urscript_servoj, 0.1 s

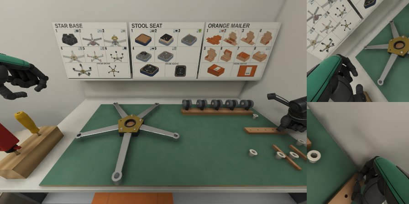R joints 94 71 -89 61 59 -68 69, 557 -655 23, -2 5 -100, 34 -94 -5, 0, tips 17 35 106, 19 56 108, 6 44 65, -10 42 58, -22 41 52. L joints 136 88 -88 113 96 -86 16, 459 360 287, 0 0 -100, -98 20 0, 10, tips 17 -29 107, 18 -65 107, 7 -43 74, -10 -40 66, -21 -39 59. Torso joints 171. Base. Head 0 20. Camera 192 0 434, 84 0 -54, 0 -100 0
servoj([1.6432, 1.2363, -1.5456, 1.0669, 1.0320, -1.1848, 1.1976]) # right
rq_move(255) # right
set_thumb([0.017, 0.035, 0.106]) # right
set_index([0.019, 0.056, 0.108]) # right
set_middle([0.006, 0.044, 0.065]) # right
set_ring([-0.010, 0.042, 0.058]) # right
set_little([-0.022, 0.041, 0.052]) # right
servoj([2.3675, 1.5276, -1.5379, 1.9746, 1.6721, -1.4963, 0.2796]) # left
rq_move(228) # left
set_thumb([0.017, -0.029, 0.107]) # left
set_index([0.018, -0.065, 0.107]) # left
set_middle([0.007, -0.043, 0.074]) # left
set_ring([-0.010, -0.040, 0.066]) # left
set_little([-0.021, -0.039, 0.059]) # left
set_torso([0.171])
set_base([0.000, 0.000, 0.0000])
set_head([0.0014, 0.3519])

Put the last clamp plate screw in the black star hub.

servoj([1.6576, 1.2399, -1.5352, 1.0722, 1.0297, -1.2067, 1.1846]) # right
set_thumb([0.017, 0.038, 0.105]) # right
set_index([0.019, 0.053, 0.106]) # right
set_ring([-0.010, 0.041, 0.059]) # right
set_little([-0.021, 0.041, 0.053]) # right
servoj([2.3679, 1.5287, -1.5376, 1.9748, 1.6725, -1.4965, 0.2789]) # left
rq_move(227) # left
set_thumb([0.018, -0.028, 0.107]) # left
set_index([0.018, -0.064, 0.107]) # left
set_base([0.000, 0.000, -0.0001])
